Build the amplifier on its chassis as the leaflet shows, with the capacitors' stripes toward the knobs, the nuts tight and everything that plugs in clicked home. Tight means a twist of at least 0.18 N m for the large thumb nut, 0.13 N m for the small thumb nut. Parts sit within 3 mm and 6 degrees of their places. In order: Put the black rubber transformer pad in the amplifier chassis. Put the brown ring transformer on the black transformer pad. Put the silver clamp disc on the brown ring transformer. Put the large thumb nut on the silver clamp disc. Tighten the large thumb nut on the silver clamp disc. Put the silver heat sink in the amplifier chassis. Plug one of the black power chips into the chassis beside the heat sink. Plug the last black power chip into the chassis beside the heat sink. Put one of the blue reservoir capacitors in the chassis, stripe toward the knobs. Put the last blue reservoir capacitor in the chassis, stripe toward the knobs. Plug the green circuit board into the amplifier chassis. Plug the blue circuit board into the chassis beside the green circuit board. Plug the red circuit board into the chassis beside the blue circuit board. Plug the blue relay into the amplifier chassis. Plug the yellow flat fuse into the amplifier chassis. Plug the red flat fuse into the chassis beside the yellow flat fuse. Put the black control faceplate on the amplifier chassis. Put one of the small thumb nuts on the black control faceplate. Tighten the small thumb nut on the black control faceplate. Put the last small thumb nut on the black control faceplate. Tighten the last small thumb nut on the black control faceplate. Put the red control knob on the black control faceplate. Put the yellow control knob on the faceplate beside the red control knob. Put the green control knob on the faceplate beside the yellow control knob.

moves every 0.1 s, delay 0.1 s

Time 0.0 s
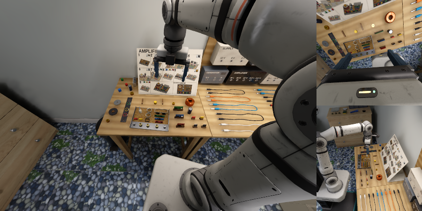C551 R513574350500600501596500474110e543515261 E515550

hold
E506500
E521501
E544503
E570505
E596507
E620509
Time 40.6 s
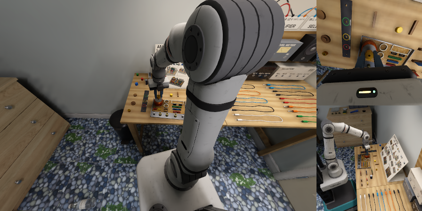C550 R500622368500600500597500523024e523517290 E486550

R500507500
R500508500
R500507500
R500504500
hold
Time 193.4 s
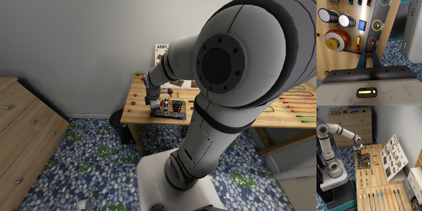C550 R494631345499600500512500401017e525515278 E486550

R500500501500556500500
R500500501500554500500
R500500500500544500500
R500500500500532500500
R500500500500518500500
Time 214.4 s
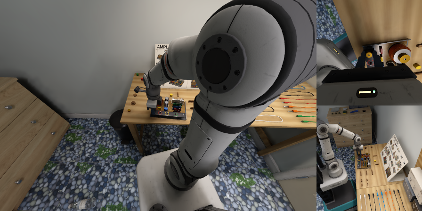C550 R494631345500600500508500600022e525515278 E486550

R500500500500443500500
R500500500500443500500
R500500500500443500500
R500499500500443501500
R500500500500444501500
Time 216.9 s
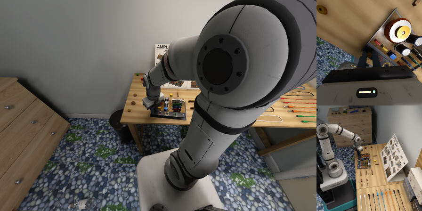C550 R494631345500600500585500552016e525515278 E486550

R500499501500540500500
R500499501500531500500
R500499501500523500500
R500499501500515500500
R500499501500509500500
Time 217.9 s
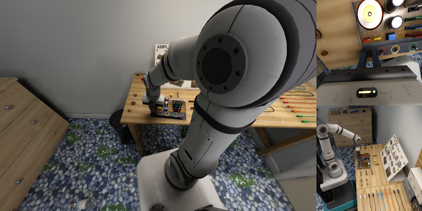C550 R494631345499600500595501470016e525515278 E486550

R500499501500514500500
R500499501500506500500
hold
hold
R500499501500501500515
R500499501500501500511
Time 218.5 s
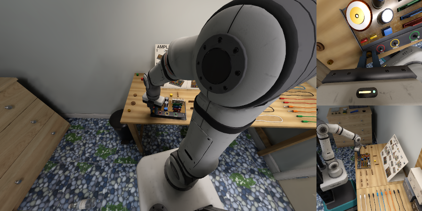C550 R494631345499600500591501458016e525515278 E486550

hold
hold
hold
hold
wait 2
R500493500
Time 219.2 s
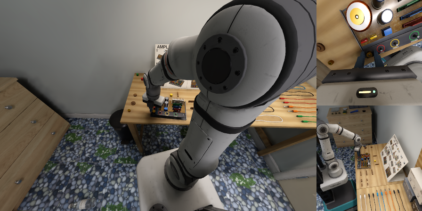C550 R494631345499600500590501457027e525515278 E486550

R500486500
R497481501
R491481502500500500503
R476486504
R462492507
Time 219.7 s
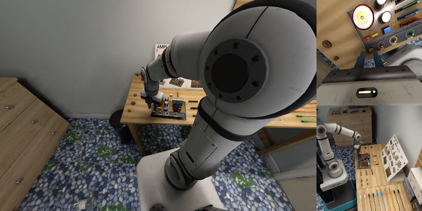C550 R489622346499600500590501457027e526515276 E486550

R451498510
R447501511500500500500
R446504510
R447509510
R456516508
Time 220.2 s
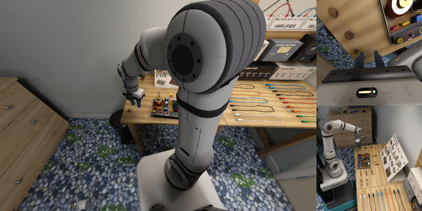C550 R465623351500600500590500457030e517516287 E486550

R467521506
R482519503
R493515502
R499508500
hold
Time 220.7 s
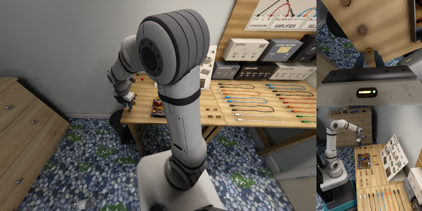C550 R453632353500600500590500457030e506520296 E486550

hold
hold
R500504500
R500508500
R500513500
R500514500500499500492
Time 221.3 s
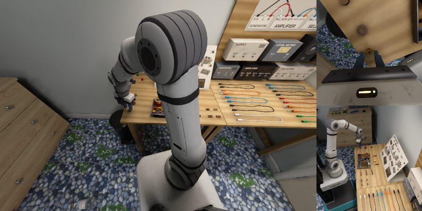C550 R453634353500600500590500457030e505521297 E486550

R500512500
R500508500
hold
hold
R500500500500500500487
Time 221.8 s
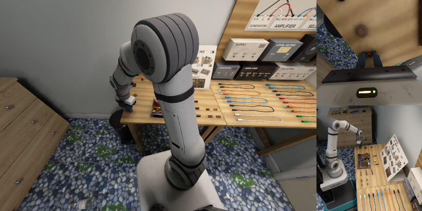C550 R453639353500600500591500458022e503522299 E486550

hold
hold
hold
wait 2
R500492500
R502483499
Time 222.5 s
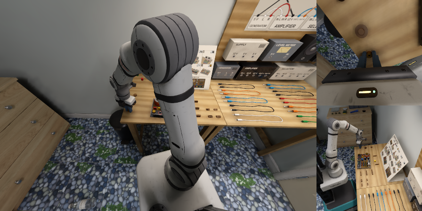C550 R453639353500600500591500458017e503522299 E486550

R510474498500499500500
R520470497500497500500
R535473495500495500500
R548481492500494499500
R555489491500494499500
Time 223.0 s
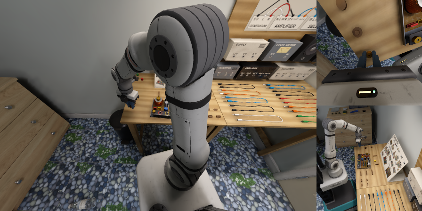C550 R464626351499600500593501463017e516517288 E486550

R557495491500494499500
R557498492500494500500
R557500492500494499500
R557500491500495499500
R557500491500495499500
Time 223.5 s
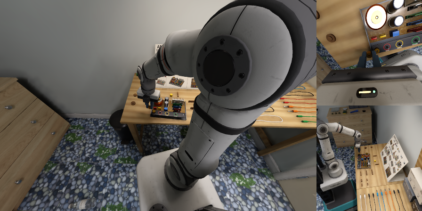C550 R490623347499600500596501472017e526515276 E486550

R557500491500494499500
R557501491500494499500
R557501491500494499500
R556501492500494499500
R548502493499495499500
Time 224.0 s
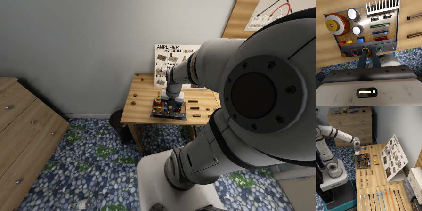C550 R520624343499600500598501482017e529515264 E486550

R539504495499496499500
R524507497
R512509499500499499500
R504506500
hold
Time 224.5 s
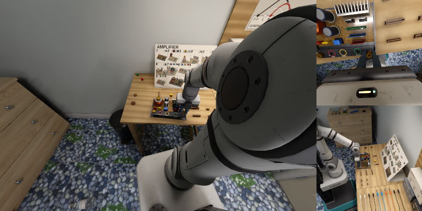C550 R537626340500600500599500488017e527515264 E486550

hold
hold
R500502500
R500504500
R500507500
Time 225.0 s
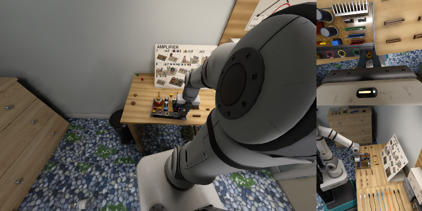C550 R538628340500600500599500488017e528515265 E486550

R500508500
R500506500
R500504500
hold
hold
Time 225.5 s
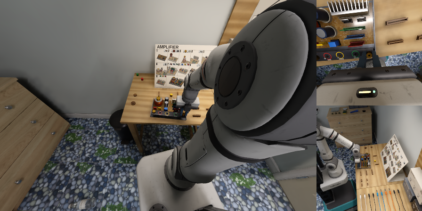C550 R538630340500600500599500488017e528515267 E486550

R500500500500510499500
R500500500500521499500
R500500500500534500500
R500500500500544500500
R500500500500549499500
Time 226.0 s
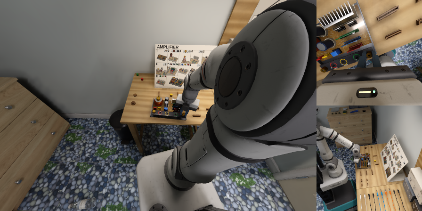C550 R538630340500600500588500453017e528515267 E486550

R500500500500550499500
R500500500500550499500
R499500500500550500500
R499500500500550500500
R499500500500550499500
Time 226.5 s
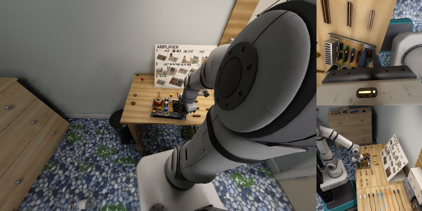C550 R538630340500600500517500401017e528515267 E486550

R499500500500550499500
R499500501500550500500
R499500501500550500500
R499500501500550500500
R499500501500550500500
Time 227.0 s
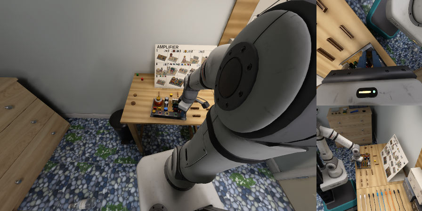C550 R538630340500600500432500426017e528515267 E486550

R500500501500548500500
R500500501500539500500
R500500501500529500500
R500500501500516500500
hold
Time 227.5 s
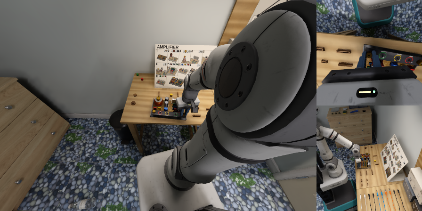C550 R538630340500600500401500487017e528515267 E486550

hold
R500500501500488500515
R500500501500475500505
R500500501500461500500
R500500500500450500500
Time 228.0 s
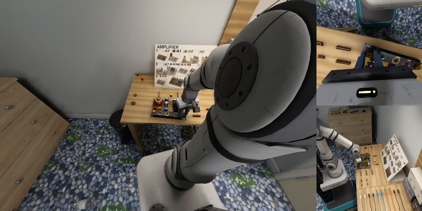C550 R538630340500600500406500467022e528515267 E486550

R500500500500445501500
R500500500500445501500
R500500500500445500500
R500500500500444500500
R500500500500444501500
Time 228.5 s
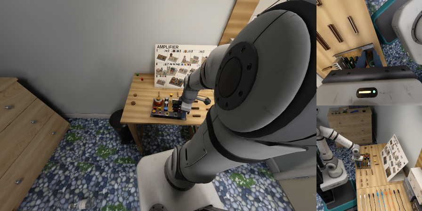C550 R538631340501600500476500403022e528515267 E486550

R500500500500445501500
R500499500500445500500
R500500500500444500500
R500500500500444500500
R500500500500444500500
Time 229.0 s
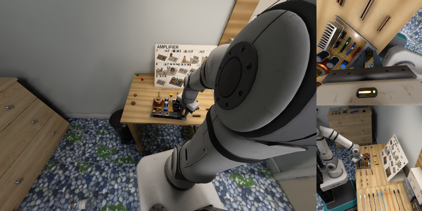C550 R538631340500600500570500429022e528515267 E486550

R500500500500444500500
R500500500500445501500
R500500500500445501500
R500499500500444500500
R500500500500444500500
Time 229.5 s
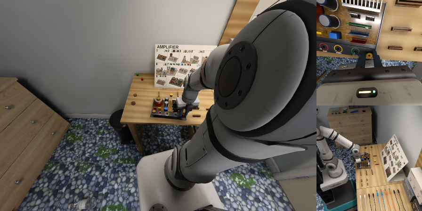C550 R538630340500600500595500532022e528515267 E486550

R500500500500445500500
R500500500500445500500
R500500500500444500500
R500500500500444500500
R500500500500445501500
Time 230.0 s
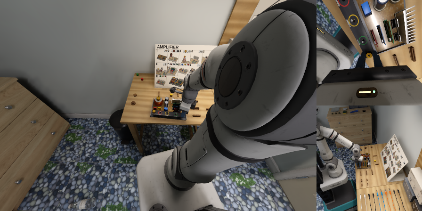C550 R538631340500600500533500595022e528515267 E486550

R500499500500445501500
R500499500500446500488
R500500500500455500500
R500500500500470500500
R500500501500494500500
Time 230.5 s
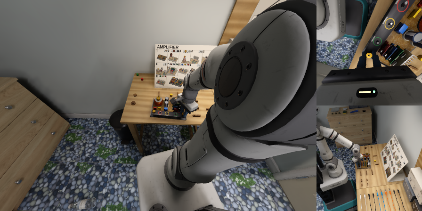C550 R538630340501600499443501582017e528515267 E486550

R500500501500517500500
R500500501500537500500
R500500501501550500504
R500500501500555499500
R500500501500556499500
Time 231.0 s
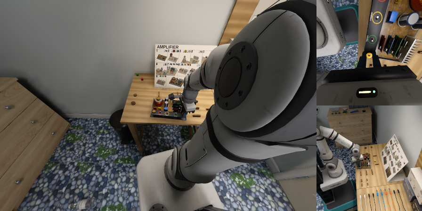C550 R538630340500600500494500600017e528515267 E486550

R500500501500556499500
R500500500500556500500
R500500500500556500500
R500500500500555499500
R500500500500555499500
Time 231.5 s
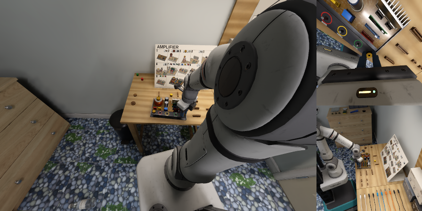C550 R538630340500600500582500557017e528515267 E486550

R500500500500556500500
R500500500500556500500
R500500500500555499500
R500500500500555499500
R500500500500556499500
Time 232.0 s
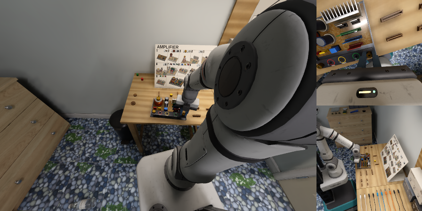C550 R538630340500600500592500461017e528515267 E486550

R500500500500556500500
R500500500500556500500
R499500500500555500500
R499500500500555499500
R499500500500556499500
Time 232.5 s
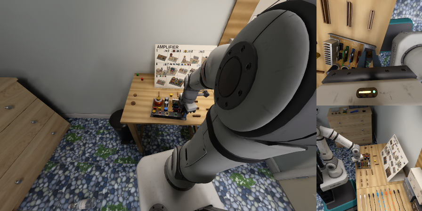C550 R538631340500600500516500401017e528515267 E486550

R499500501500556500500
R499500501500556500500
R499500501500555500500
R499500501500555500500
R500500501500554500500
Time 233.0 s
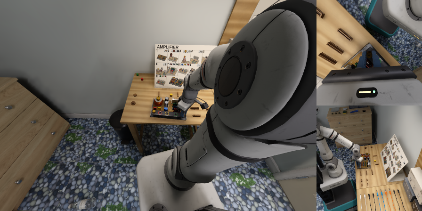C550 R538631340500600499425500434017e528515267 E486550

R500500501501545500500
R500500501501532499500
R500500501500517499500
R500500501500506500500
hold
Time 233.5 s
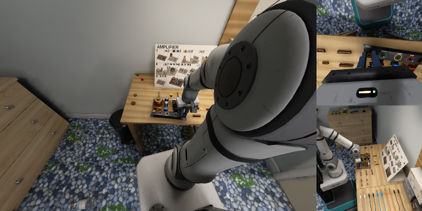C550 R538631340500600499401500489017e528515267 E486550

hold
R500500501500489500515
R500500501500475500505
R500500501500461500500
R500500500500451501500
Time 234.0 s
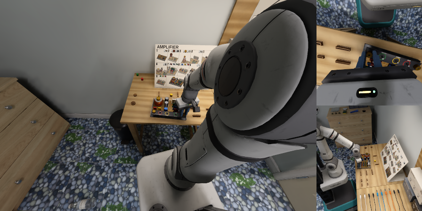C550 R538631340501600499406500466024e528515267 E486550

R500499500500446501500
R500499500500444501500
R500500500500444501500
R500500500500444501500
R500500500500445500500
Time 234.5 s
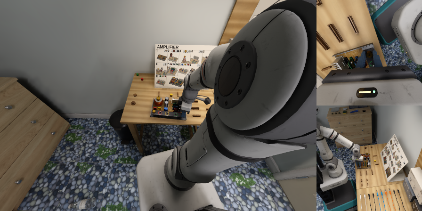C550 R538630340500600499477499403022e528515267 E486550

R500500500501445500500
R500500500500444501500
R500500500500444501500
R500500500500445500500
R500500499500445500500
